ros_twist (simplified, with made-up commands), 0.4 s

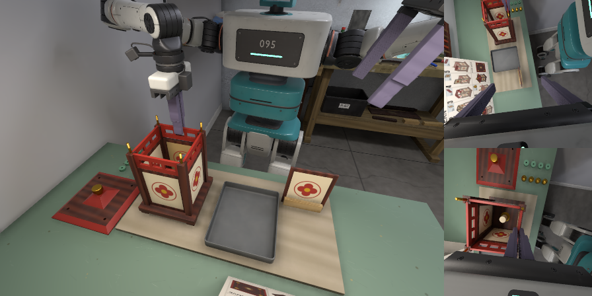R 429 -166 233, 0 0 -100, -99 -11 0, 5. L 387 242 408, 3 -31 -95, -100 -8 0, 128. Base. Camera 840 122 552, -73 -28 -62, -37 93 1

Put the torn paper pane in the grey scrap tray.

right_twist: {linear: {x: 0.000, y: 0.000, z: 0.132}, angular: {x: 0.00, y: 0.00, z: 0.00}}
right_gripper: {position: 0.000}
left_twist: {linear: {x: 0.017, y: -0.172, z: -0.063}, angular: {x: 0.00, y: 0.00, z: 0.00}}
left_gripper: {position: 0.088}
cmd_vel: {linear: {x: 0.000, y: 0.000}, angular: {z: 0.000}}
